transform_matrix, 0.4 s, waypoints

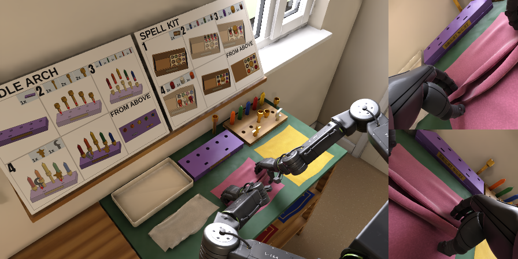R 521 -86 12, 1 0 -100, 100 0 1, 52, tips 13 7 104, 18 72 105, 3 72 105, -11 72 103, -23 74 92. L 519 91 12, 0 0 -100, -100 0 0, 28, tips 13 -20 104, 18 -61 105, 3 -60 105, -11 -57 102, -24 -58 92. Base. Camera 118 633 1091, 53 -45 -72, -65 -76 0
right matrix: -0.004 1.000 0.008 0.521 1.000 0.004 0.004 -0.086 0.004 0.009 -1.000 0.012; gripper: 0.052; thumb: 0.013 0.007 0.104; index: 0.018 0.072 0.105; middle: 0.003 0.072 0.105; ring: -0.011 0.072 0.103; little: -0.023 0.074 0.092
left matrix: -0.001 -1.000 0.004 0.519 -1.000 0.001 -0.003 0.091 0.003 -0.004 -1.000 0.012; gripper: 0.028; thumb: 0.013 -0.020 0.104; index: 0.018 -0.061 0.105; middle: 0.003 -0.060 0.105; ring: -0.011 -0.057 0.102; little: -0.024 -0.058 0.092
base: 0.000 0.000 0.000

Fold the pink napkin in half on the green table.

right matrix: -0.004 1.000 0.013 0.522 1.000 0.004 0.003 -0.087 0.003 0.013 -1.000 0.010; gripper: 0.053; index: 0.017 0.072 0.105; middle: 0.003 0.073 0.105
left matrix: -0.002 -1.000 0.004 0.519 -1.000 0.002 -0.001 0.091 0.001 -0.004 -1.000 0.009; gripper: 0.014; thumb: 0.014 -0.029 0.102; index: 0.017 -0.055 0.104; middle: 0.003 -0.056 0.104; ring: -0.011 -0.053 0.102; little: -0.023 -0.055 0.092
